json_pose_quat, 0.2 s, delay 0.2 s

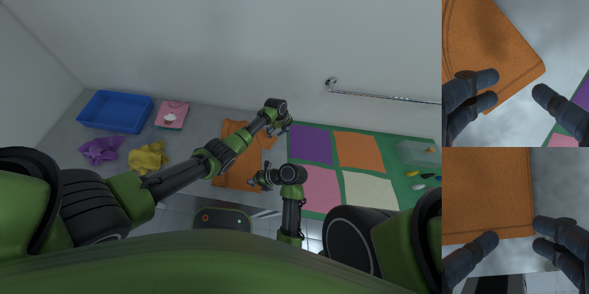R 288 -159 50, 0 0 -100, -9 -100 0, 30, tips 0 -24 145, 12 23 146, -12 23 147. L 585 -257 59, 0 1 -100, 16 -99 -1, 30, tips 0 24 145, 12 -23 146, -12 -23 147. Base. Head 5 62. Camera 97 4 784, 47 4 -88, 9 -100 0
{"right": {"position": [0.288, -0.159, 0.050], "rotation": [0.001, -0.999, 0.046, -0.001], "gripper": 0.030, "thumb": [0.000, -0.024, 0.145], "index": [0.012, 0.023, 0.146], "middle": [-0.012, 0.023, 0.147]}, "left": {"position": [0.585, -0.257, 0.059], "rotation": [0.003, -0.997, -0.080, 0.001], "gripper": 0.030, "thumb": [0.000, 0.024, 0.145], "index": [0.012, -0.023, 0.146], "middle": [-0.012, -0.023, 0.147]}, "base": [0.000, 0.000, 0.000], "head": [0.089, 1.083]}

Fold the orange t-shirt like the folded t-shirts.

{"right": {"position": [0.288, -0.158, 0.050], "rotation": [0.002, -0.999, 0.046, 0.000], "index": [0.012, 0.024, 0.146]}, "left": {"position": [0.585, -0.272, 0.054], "rotation": [-0.001, -0.996, -0.085, 0.001], "index": [0.012, -0.024, 0.146], "middle": [-0.012, -0.023, 0.146]}}
